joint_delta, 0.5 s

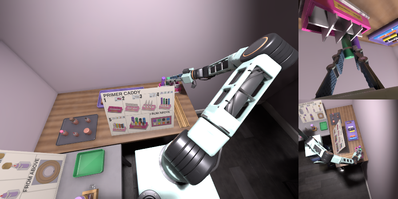R joints 57 58 27 93 47 44 -129, 593 -155 124, 52 61 -60, -76 65 0, 26. Torso joints 408. Base. Head -10 54. Camera -8 122 735, 58 -10 -81, -17 -98 0

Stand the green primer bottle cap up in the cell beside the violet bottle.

R500501500500500499499511 B500500500 E500500
